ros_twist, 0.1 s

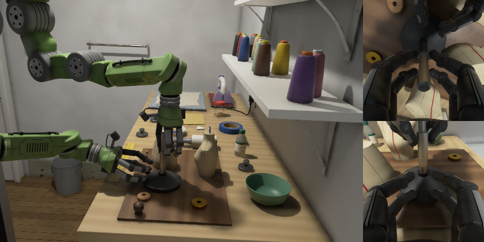R 465 -86 957, 94 -16 -29, -17 -99 0, 25, tips 18 -21 146, 18 21 147, -18 21 146, -18 -21 146. L 534 -89 1021, 0 0 -100, -27 96 0, 17, tips 19 16 147, 18 -17 146, -18 -17 146, -18 17 146. Base. Camera 460 -918 1410, 13 94 -33, 99 -12 4

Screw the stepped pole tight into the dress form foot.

right_twist: {linear: {x: 0.000, y: 0.000, z: 0.000}, angular: {x: 0.00, y: 0.00, z: 0.00}}
right_gripper: {position: 0.025}
right_thumb: {thumb_x: 0.000, thumb_y: 0.000, thumb_z: 0.000}
right_index: {index_x: 0.000, index_y: 0.000, index_z: 0.000}
right_middle: {middle_x: 0.000, middle_y: 0.000, middle_z: 0.000}
right_ring: {ring_x: 0.000, ring_y: 0.000, ring_z: 0.000}
left_twist: {linear: {x: 0.000, y: 0.000, z: 0.000}, angular: {x: 0.00, y: 0.00, z: 0.00}}
left_gripper: {position: 0.012}
left_thumb: {thumb_x: -0.010, thumb_y: 0.038, thumb_z: 0.001}
left_index: {index_x: 0.000, index_y: 0.014, index_z: 0.000}
left_middle: {middle_x: 0.000, middle_y: 0.000, middle_z: 0.000}
left_ring: {ring_x: 0.000, ring_y: 0.000, ring_z: 0.000}
cmd_vel: {linear: {x: 0.000, y: 0.000}, angular: {z: 0.00}}
